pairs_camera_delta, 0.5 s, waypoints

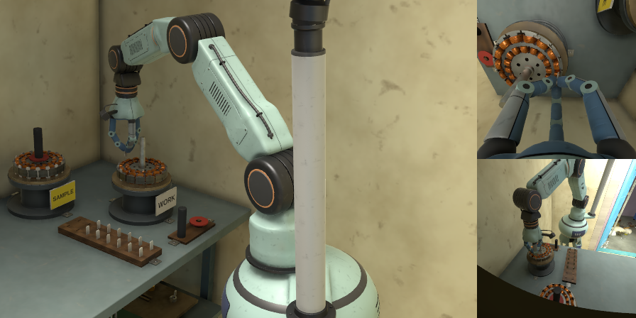R -312 -33 1736, -5 93 36, -50 -34 80, 1, tips 0 -6 146, 6 5 144, -10 6 146. Base. Camera 806, 7 -93 -37

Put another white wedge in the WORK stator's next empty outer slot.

position x=-6 y=+8 z=+5 rotation rx=-0.8 ry=+1.4 rz=-3.7 grip=-1 thumb thumb_x=+0 thumb_y=+7 thumb_z=-4 index index_x=-7 index_y=-8 index_z=-5 middle middle_x=-1 middle_y=+0 middle_z=+0
